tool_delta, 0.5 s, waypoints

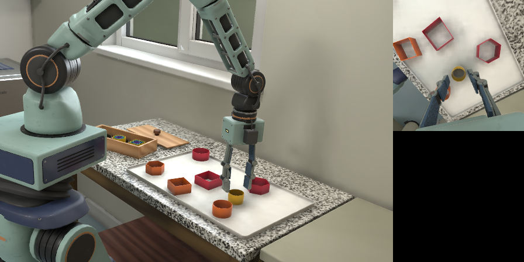R 144 494 1097, -1 100 0, 91 1 42, 55. Base. Camera 557, 2 31 95, 100 -6 0

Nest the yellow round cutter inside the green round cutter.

R500499519 B500500500
